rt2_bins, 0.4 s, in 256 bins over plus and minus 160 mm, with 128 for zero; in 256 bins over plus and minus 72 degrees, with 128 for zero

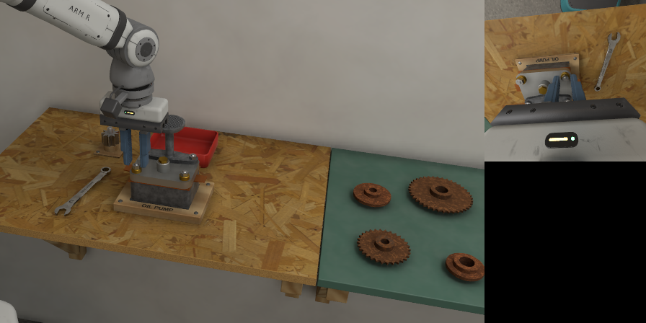R 445 -168 107, -1 0 -100, -17 99 0, 20. Camera -359 -632 685, 81 26 -53, 34 -94 6

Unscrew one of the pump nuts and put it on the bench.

0 128 129 125 128 128 128 208
